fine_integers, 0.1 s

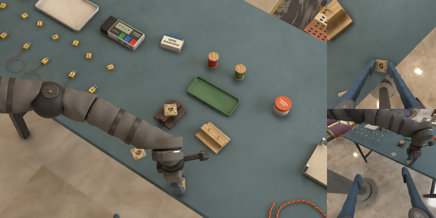R 365 -210 267, 25 70 -67, 96 -29 6, 124. L 661 -108 17, 15 -6 -99, -39 -92 0, 37. Camera 366 -640 1575, 20 44 -88, 92 -39 1
36479,-21004,26683,-20071,-15290,-9455,12400,66096,-10761,1680,30380,-6217,2498,3714

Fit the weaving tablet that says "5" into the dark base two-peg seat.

36521,-21012,26667,-20070,-15289,-9451,12400,66125,-10686,1094,30370,-6197,2492,2897
